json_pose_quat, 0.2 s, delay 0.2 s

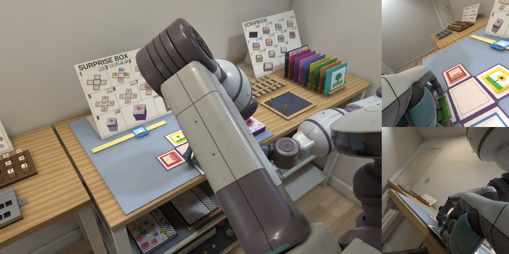R 636 -32 840, 54 47 -70, 51 47 72, 0, tips 30 55 100, 26 59 153, 8 55 93. L 681 -20 834, 13 1 -99, -3 -100 -1, 37, tips 21 -18 139, 23 -98 142, 9 -53 96. Base. Camera 106 455 1548, 64 -47 -61, -60 -80 0
{"right": {"position": [0.636, -0.032, 0.840], "rotation": [0.166, 0.373, 0.842, 0.353], "gripper": 0.000, "thumb": [0.030, 0.055, 0.100], "index": [0.026, 0.059, 0.153], "middle": [0.008, 0.055, 0.093]}, "left": {"position": [0.681, -0.020, 0.834], "rotation": [0.004, -0.998, 0.016, -0.064], "gripper": 0.037, "thumb": [0.021, -0.018, 0.139], "index": [0.023, -0.098, 0.142], "middle": [0.009, -0.053, 0.096]}, "base": [0.000, 0.000, 0.000]}

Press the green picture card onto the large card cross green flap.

{"right": {"position": [0.636, -0.032, 0.835], "rotation": [0.162, 0.374, 0.844, 0.349], "index": [0.028, 0.049, 0.149], "middle": [0.009, 0.054, 0.093]}, "left": {"position": [0.681, -0.021, 0.842], "rotation": [0.009, -0.998, 0.019, -0.063], "gripper": 0.035, "thumb": [0.021, -0.020, 0.138], "index": [0.023, -0.096, 0.141], "middle": [0.009, -0.053, 0.091]}}
